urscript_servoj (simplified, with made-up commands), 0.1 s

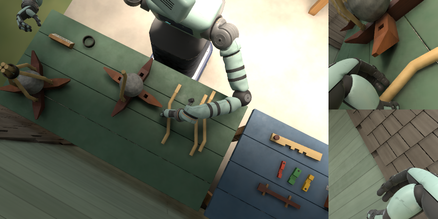R joints 95 122 -87 94 37 62 116, 511 -453 402, 31 94 11, 81 -32 48, 27, tips 13 20 105, 18 59 105, 3 59 105. L joints 53 56 -25 109 108 -89 4, 526 166 18, 0 0 -100, -34 94 0, 30, tips 12 -18 105, 18 -61 105, 3 -61 105. Torso joints 122. Base. Camera 715 244 1370, -15 -8 -99, -46 89 -1
right: servoj([1.6591, 2.1291, -1.5189, 1.6392, 0.6382, 1.0767, 2.0183])
right: rq_move(171)
right: set_thumb([0.013, 0.020, 0.105])
right: set_index([0.018, 0.059, 0.105])
right: set_middle([0.003, 0.059, 0.105])
left: servoj([0.9263, 0.9712, -0.4447, 1.8968, 1.8787, -1.5482, 0.0689])
left: rq_move(160)
left: set_thumb([0.012, -0.018, 0.105])
left: set_index([0.018, -0.061, 0.105])
left: set_middle([0.003, -0.061, 0.105])
set_torso([0.122])
set_base([0.000, 0.000, 0.0000])

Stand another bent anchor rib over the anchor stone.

left: servoj([0.9147, 0.9752, -0.4498, 1.9234, 1.8176, -1.5211, 0.1451])
left: rq_move(169)
left: set_thumb([0.012, -0.021, 0.105])
left: set_index([0.018, -0.059, 0.105])
left: set_middle([0.004, -0.058, 0.105])
set_base([0.000, 0.000, -0.0001])
